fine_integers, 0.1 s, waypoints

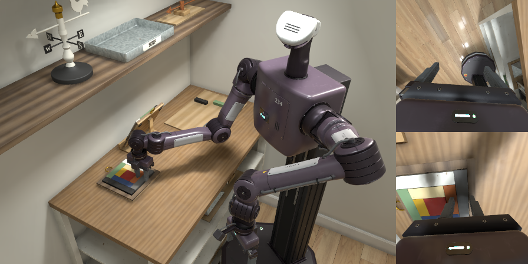R 551 -310 42, 0 0 -100, -55 84 0, 36. L 424 287 174, 0 0 -100, 0 -100 0, 110. Base. Camera 845 831 1152, -36 -72 -60, -89 45 0
55096,-31016,4166,8961,-30107,51,3621,42378,28675,17438,31399,-5,-31,11000,0,0,0

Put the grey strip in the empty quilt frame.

55073,-31018,4698,9009,-30046,-41,3621,42405,28616,17445,31404,-2,-17,11000,-15,22,7
